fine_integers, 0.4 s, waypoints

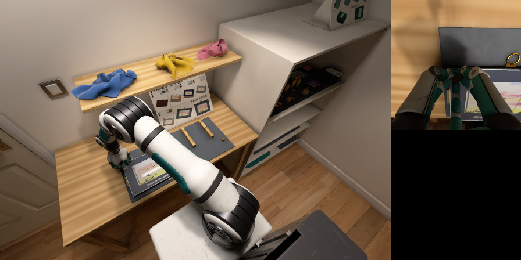R 618 242 45, 0 0 -100, -81 -59 0, 16, tips 0 -16 146, 15 -5 147, 11 12 147, -9 13 146, -15 -5 147. Base. Head -32 50. Camera 9 148 910, 54 -34 -77, -53 -85 0
61775,24231,4456,-28011,14207,-9,1590,0,-1589,14648,1527,-528,14707,1057,1227,14689,-910,1288,14598,-1476,-486,14684,0,0,0,-5592,8741

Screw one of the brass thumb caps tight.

61749,24281,4354,-30032,9284,2,1845,0,-1689,14648,1642,-533,14714,1171,1327,14714,-1016,1450,14636,-1576,-486,14684,-15,-7,0,-5565,8745
